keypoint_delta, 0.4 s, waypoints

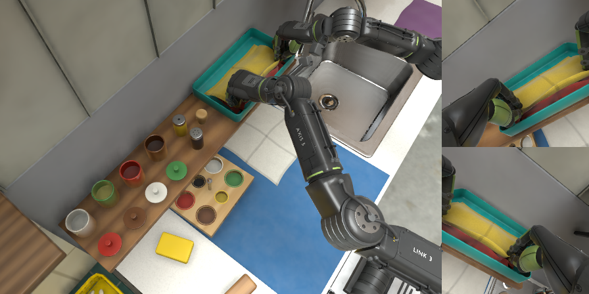R 171 747 715, -23 97 5, -78 -22 59, 0, tips 14 38 124, 25 45 124, 5 49 126, -12 47 121, -28 49 109. L 57 744 566, -12 97 21, 77 22 -59, 0, tips 16 -35 124, 22 -48 125, 4 -47 125, -12 -47 122, -28 -49 109. Base. Camera 1038, 0 88 48, 100 0 0

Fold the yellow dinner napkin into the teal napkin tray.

R500498500508502494492498506t501493500i496517501m498514499r500514500l500515500 L500498500509502493491498507t499504500i500486500m499487500r500486500l499484501 B500500500
